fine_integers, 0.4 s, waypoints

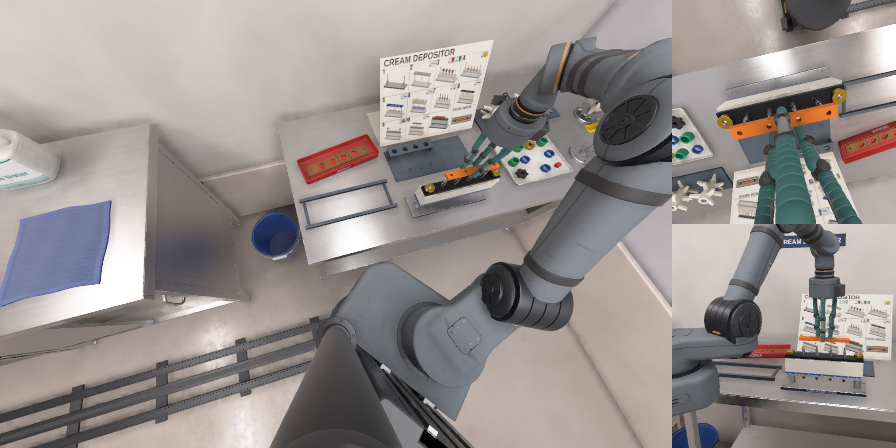R 558 104 195, 0 0 -100, -99 15 0, 33. Base. Camera -15 201 766, 29 21 -93, 59 -81 0
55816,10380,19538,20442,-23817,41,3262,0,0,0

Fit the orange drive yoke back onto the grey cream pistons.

55885,10403,16982,20439,-23818,40,2083,-5,4,-1
